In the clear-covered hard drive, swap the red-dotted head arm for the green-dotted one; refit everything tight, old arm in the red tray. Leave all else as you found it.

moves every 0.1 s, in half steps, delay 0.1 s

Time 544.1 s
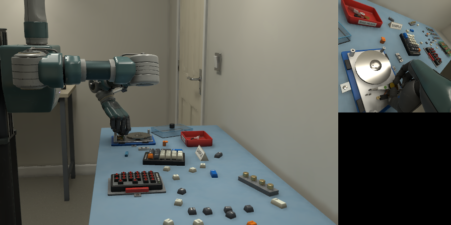C511 R454592592500600501571500429001t518534606i519556607m507544565r490542558l478541552e479524544

Rt500498500i500502500
Rt500497500i500503500
Rt500496500i499506500m500499503r500500502l500500502
Rt500498500m500499506r500500503l500500503
Rm500500506r500501504
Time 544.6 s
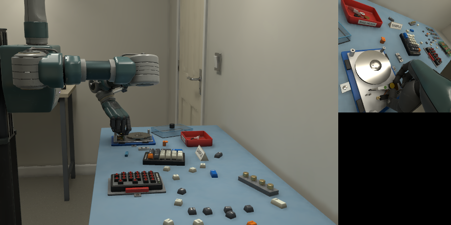C511 R454592592500600501571500429007t518530606i518561607m507544567r490542560l478540554e479524544

R498498502m500500505r500500502l500500503
Rm500500503r500500502
R500496502m500500503
R502492502r500500502l501500501
R501492504
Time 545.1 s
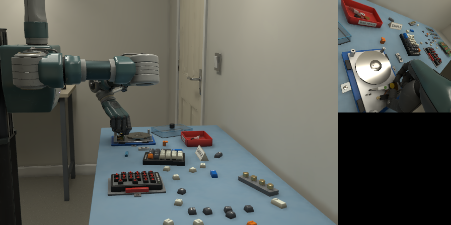C511 R454591592500600501571500429008t518530606i518563607m507543574r490542563l478540558e479524544

R501494504r500499501
Rr500499501l500499501
R500498502
Rr500499501
hold
Rl501500501
Rt499505500i500495500
R498500500498500500500
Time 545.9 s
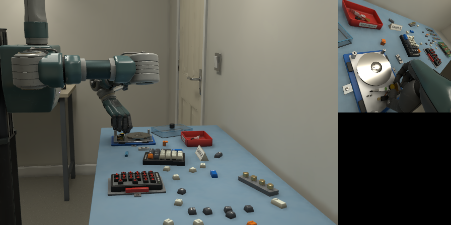C511 R454590593500600501571500429008t518530606i518563607m507544574r490540566l479539559e479523544

hold
Ri500495500
R498502500t500501500
R498506500t500502500i500495500
R498510502t501503500i501495500e500516498
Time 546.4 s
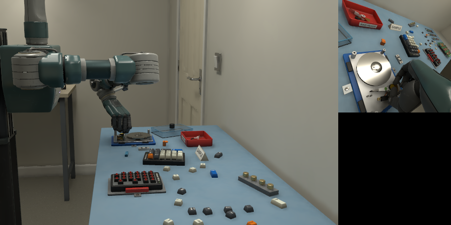C511 R455590593500600500571500429000t517535606i519556608m507544574r490540566l479539560e479523544

R498512502t500503500e501518496
R498512500t500503500e501518496
R498516500
R498520500500498502500t500502501
R498524500t501502502
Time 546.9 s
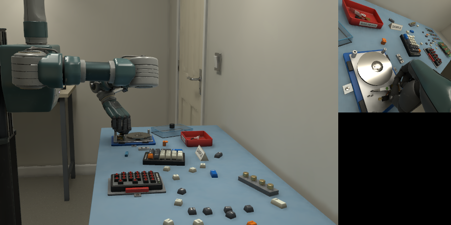C511 R455592593501600500571499429000t517539605i520551606m507544574r490540566l479539560e479526544

R496528499
R496532499
R498536500e498530500
R500500500500500502500t501498503e500498500
Rt501498502i499501502m500500499r500500499l500500499
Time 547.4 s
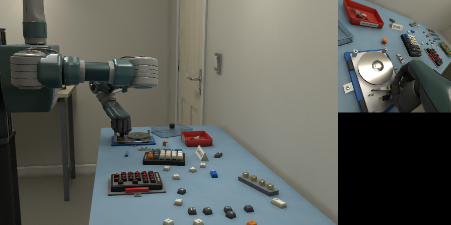C511 R455592593501600501571499430000t517540603i520552605m507544574r490540566l479539560e479528544

Rt501500500i500499500m500500497r500500497l500500497
Rt501502500
Rm500500497r500500497
Rm500500497l500501498
R498500500t501503499i500497499r500501498
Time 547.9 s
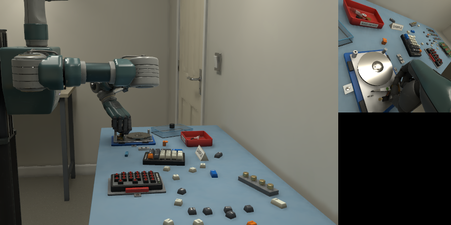C511 R455592593500600500571500430000t517539605i520552606m507544571r490540563l479539557e479526544

Rt501505498i501495498m500500497r500501498l500501498
Rm500500497r500500497l500501498
Rm500500497r499500497l500501498
Ri500496498
Rt500498500i499503500m500500501r500500501l501499500
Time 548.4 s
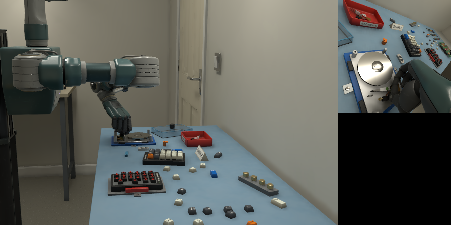C511 R455592593500600500571500430000t518540605i520551607m507544567r490541559l478541554e479526544

Rt498487502i497516502m499500505l500500502
Rt497479502i496525501m499500507r500499506l501498505
Rt498479502i497523501
Rt499482501m500499503r500500504
Rt500493499m500500502r500500502l500500502
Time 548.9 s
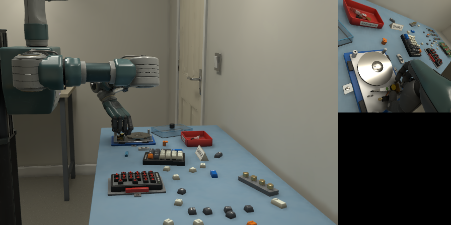C511 R455592593500600500571500430021t515522607i516573608m506544573r490540564l479539558e479526544

Rt501499499i500501500r500500502
Rl500500501
R496498501
R496494499
R497480497e500478500
R500464492500504500500e501462494
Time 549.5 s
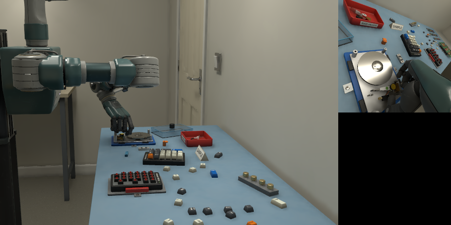C511 R454591592500600500571500430028t516517607i516577608m506544574r490540566l479539560e479524544

R503466466503518495500
R508480434508532490500e511460449
R513492409511538488500e508434434
R517494393509542486500e501414429
R515494389508546483500e490406430
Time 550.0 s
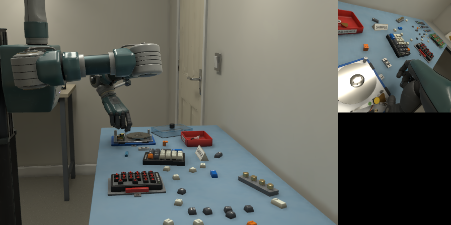C511 R457585580507600505556500417028t516517607i516577608m506544574r490540566l479539560e481514535

R515498393508546483500e488426432
R512512415505540485500e496470444
R509524439502532488500
R505536468499518494500
R500538492
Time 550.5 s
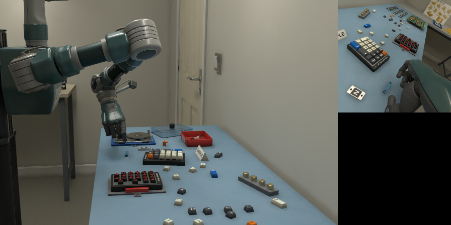C511 R462587555523597506522500402028t516517607i516577608m506544574r490540566l479539560e480501519

R498524502
hold
hold
hold
hold
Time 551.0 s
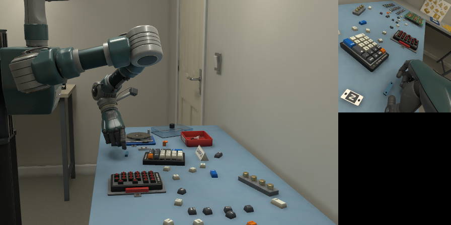C511 R462593554524597504519500402028t516517607i516577608m506544574r490540566l479539560e481505519

R499498504
hold
hold
hold
R502510502500514500500
R504520501500526500500
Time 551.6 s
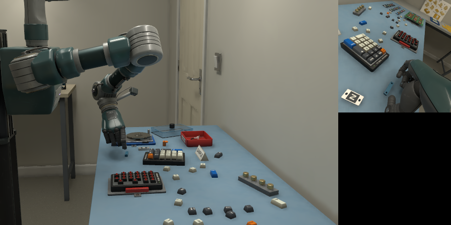C511 R462592554524597504519500402028t516517607i516577608m506544574r490540566l479539560e481505520

R506526499500524500500
R504528501500516500500
R500522502500510500500
R498516502
hold
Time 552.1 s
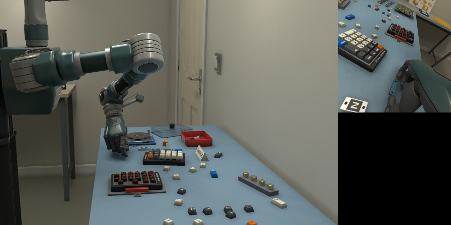C511 R464599554524597500502500400028t516517607i516577608m506544574r490540566l479539560e482510520

hold
hold
R498500502t501505500i501495500
hold
Ri500495500
Rt500503500i500495500
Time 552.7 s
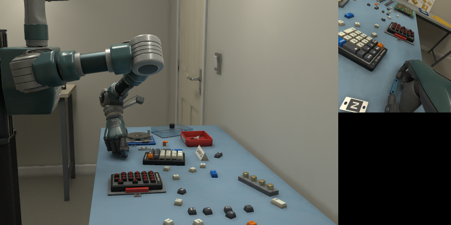C511 R464600554524597500502500400023t517520607i517574608m506544574r490540566l479539560e482511520

Rt500501500i500497500
Rt499499500i500498499m500500499r500500499
Rt500502499i501496498m500500497r500500497l500500497
Rt500505498i501494497l501500497
Rm500500497r500500497
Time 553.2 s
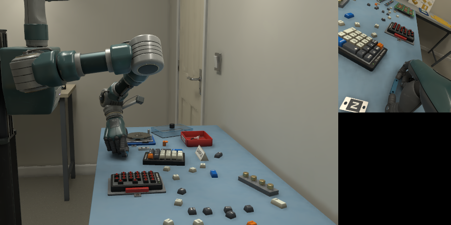C511 R464600554524597500502500400021t516521607i517570607m506544573r490540565l479539558e482511520

Rt501507498i501493498m500500497r500500497l501501497
Rm500500497r500500497
Rm500500497r500500497
Rt500507498m500500497r500500497l500500498
R498498502
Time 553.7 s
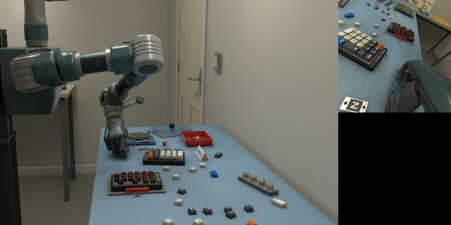C511 R464600554524597500502500400020t517522606i517571607m506544568r490540560l479540555e482511520

R498494502i501492498m500500497r500501497l500500498
R498490502
R498488502m501500497l500501498
R498478502
R500464502m500501498r499501499
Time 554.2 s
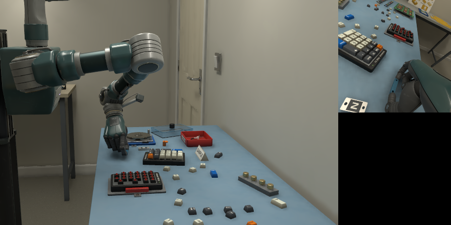C511 R464597554524597500502500400020t517522607i517571608m507544564r490541557l478541551e482509519

R496448509500502498500
R491436523500504498500
R484446548500508500500r500502499l500501500
R478474575500512500500
R474494593500512500500e491506590
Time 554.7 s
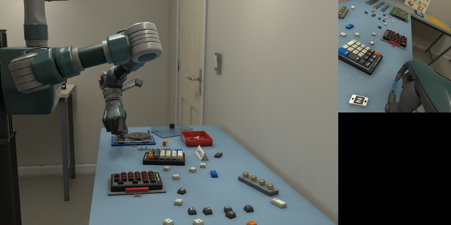C511 R461584563525597499496500400020t517522607i517571608m506545563r490543556l478542551e480503525

R473500597498512500500e494530589
R472502594500512498500e498566575
R472502594502512498500e498592567
R473504590500512500500e487582569
R474508586500512500500e477548571
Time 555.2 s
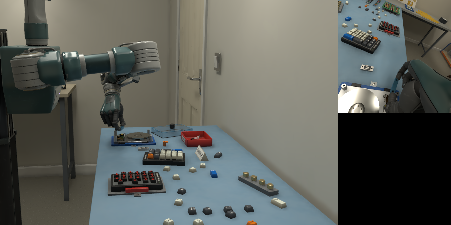C511 R454584586524597496485500401020t517522607i517571608m506545563r490543556l478542551e479515543

R480516567500510498500e478536557
R488528538
R496530511
R498516500
R498504498502500500500
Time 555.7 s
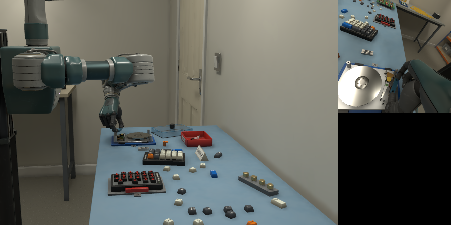C511 R451590598524597494480499402020t517522607i517571608m506545563r490543556l478542551e474525556

hold
R498498500
hold
hold
R497500497
hold
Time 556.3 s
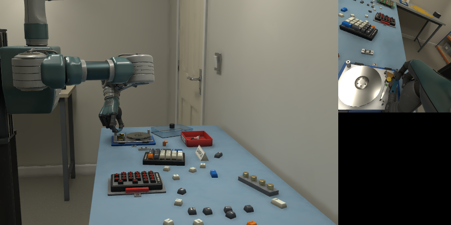C511 R451590598524597495480500402020t517522607i517571608m506545563r490543556l478542551e474525555

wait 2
R498500500
R498506502e500522498
R496510501
R496510501
R498508500
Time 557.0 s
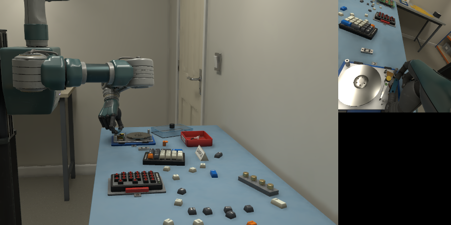C511 R450591598524597495479500402020t517522607i517571608m506545563r490543556l478542551e475528555

R498510500
R498510500e500518498
R498510500e500520498
R498508500e500512498
R498508500
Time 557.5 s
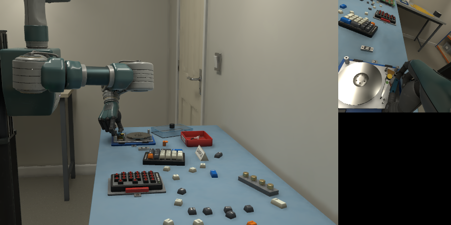C511 R450594598524597495479500402020t517522606i517571608m506545563r490543556l478542551e474531555

R498510500
hold
hold
hold
Rt499505499i501494498
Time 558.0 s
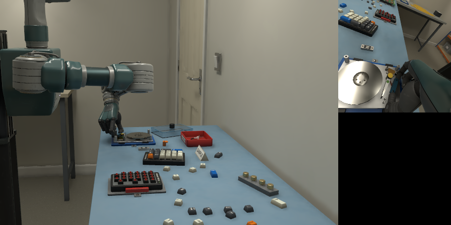C511 R450595598524597495479500402020t517522606i517571608m506545563r490543556l478542551e474532555

Rt500502499i501497499
Rt500499500i500501500
hold
Rt500497500i500502500
Rt499497500i499502500
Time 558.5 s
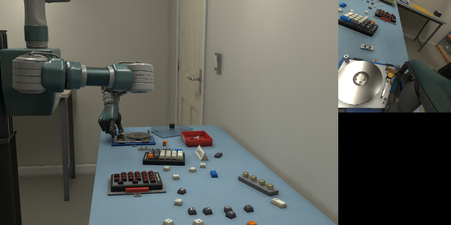C511 R450595598524597495479500402023t517521606i517572608m506545563r490543556l478542551e474532555

Rt499496500i499504500
Ri499504500
Ri499504500
hold
hold
R500492498502500509500
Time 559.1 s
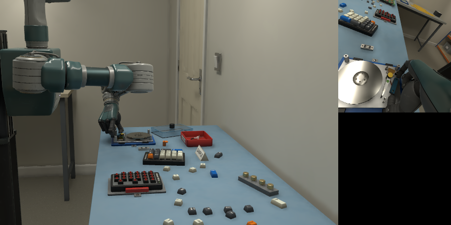C511 R450595598524597495479500402028t516517607i516576607m506545563r490543556l478542551e474532555

R503484497506500522500
R503482497508500530500m500500502r500499501l500499501
R499484496507500534500
R498490498505500524500m500499504r500499502l500500502
Ri500499500m500499506r500499506l500500503
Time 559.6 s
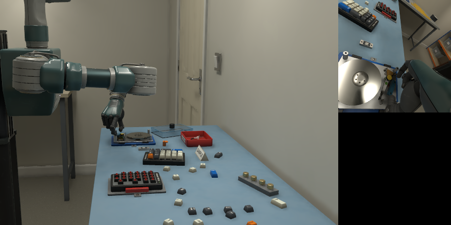C511 R450592598502600500479500402029t516517607i516577608m506545564r490542557l478541552e477533549

Rm500500506r500499506l500500504
Rm500500506r500499504l501498505
Rm500500504r500500502l501499503
Rm500499503r500500502
Rr500500502l500500501
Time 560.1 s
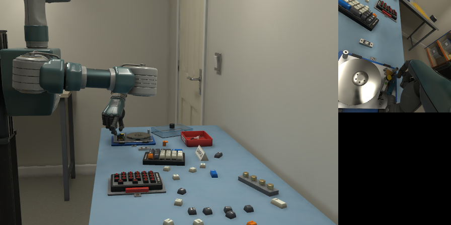C511 R450591598500600500479500402028t516517607i516576608m506544573r490541563l478540557e477534548

R498502502m500500501r500500502
Rr500500502
R498500500l500500501
hold
Rl501499501
Rt500505500i500495500
Rt501511500i501489500
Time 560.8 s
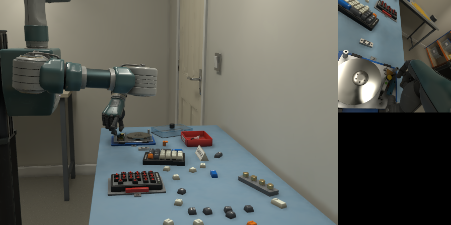C511 R450592598500600500479500402027t516518607i516576608m506544574r490541566l479539559e477534548

Rt501512500i501488500
Ri501495500
Ri500498500
Rt499494499i500498499r500500499
Rt500494500i500498500r500499500
